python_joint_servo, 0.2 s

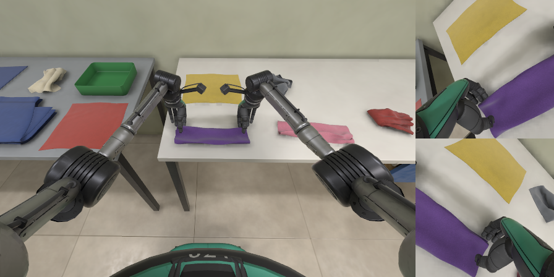R joints 50 14 -38 60 31 -84 23, 572 -141 831, -43 -1 -90, 90 1 -43, 41, tips 15 19 124, 21 75 126, 4 74 125, -13 75 121, -27 77 109. L joints 49 7 -33 58 23 -85 24, 572 106 832, -43 0 -90, -90 0 43, 40, tips 15 -19 124, 21 -75 125, 4 -74 125, -12 -75 122, -27 -77 109. Torso joints 310. Base. Head 0 49. Camera 104 0 1359, 61 0 -79, 0 -100 0
right.servo_j([0.878, 0.237, -0.667, 1.045, 0.534, -1.462, 0.407])
right.gripper.move(0.041)
right.move_thumb(0.015, 0.019, 0.124)
right.move_index(0.021, 0.075, 0.126)
right.move_middle(0.004, 0.074, 0.125)
right.move_ring(-0.013, 0.075, 0.121)
right.move_little(-0.027, 0.077, 0.109)
left.servo_j([0.856, 0.119, -0.571, 1.016, 0.396, -1.488, 0.411])
left.gripper.move(0.040)
left.move_thumb(0.015, -0.019, 0.124)
left.move_index(0.021, -0.075, 0.125)
left.move_middle(0.004, -0.074, 0.125)
left.move_ring(-0.012, -0.075, 0.122)
left.move_little(-0.027, -0.077, 0.109)
torso.move(0.310)
base.move(0.000, 0.000, 0.000)
head.move(0.001, 0.850)

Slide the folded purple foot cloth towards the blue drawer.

right.servo_j([0.915, 0.217, -0.665, 0.987, 0.536, -1.454, 0.388])
right.gripper.move(0.040)
right.move_index(0.021, 0.075, 0.125)
left.servo_j([0.892, 0.103, -0.568, 0.964, 0.399, -1.479, 0.397])
left.move_thumb(0.015, -0.020, 0.124)
left.move_ring(-0.012, -0.074, 0.122)
